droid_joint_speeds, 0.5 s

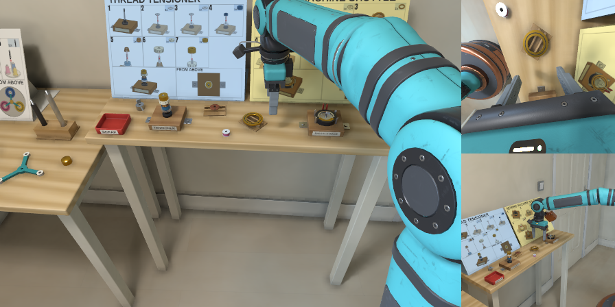R joints -9 6 96 0 78 103, 709 104 78, 0 0 -100, 100 -7 0, 72. Camera 6 223 580, 72 0 -70, -5 -100 -5

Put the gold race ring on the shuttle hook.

[-0.10, 0.05, 0.02, 0.00, -0.08, 0.11, 0.35]
